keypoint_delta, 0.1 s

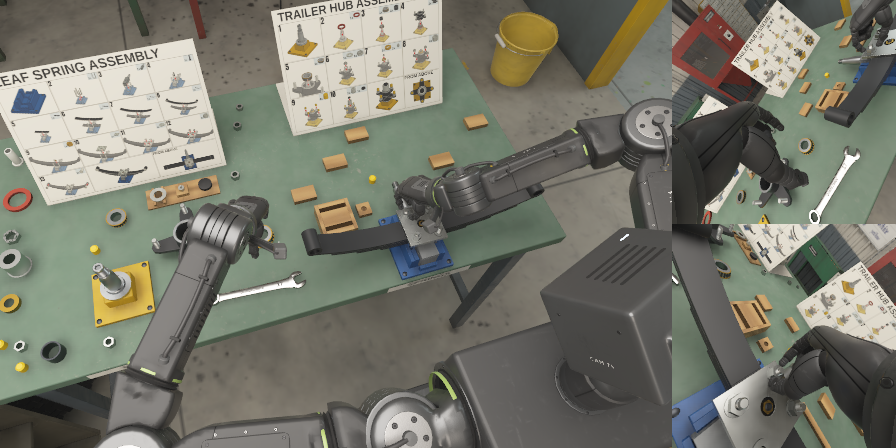R 178 875 517, 1 100 0, -67 0 74, 11, tips 14 23 104, 12 56 105, 6 37 62, -9 35 55, -18 33 50. L -111 755 396, 0 100 0, -14 0 -99, 45, tips 13 0 104, 13 -79 106, 6 -37 62, -8 -34 55, -18 -33 50. Base. Camera 988, 3 88 48, 100 -3 0

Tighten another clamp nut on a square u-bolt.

R500500500t490501500i509499500m500500499r500500500l500500500 L500500500500500505499500496t500500500i500500500m500500499r500500499l500500500 B500500500
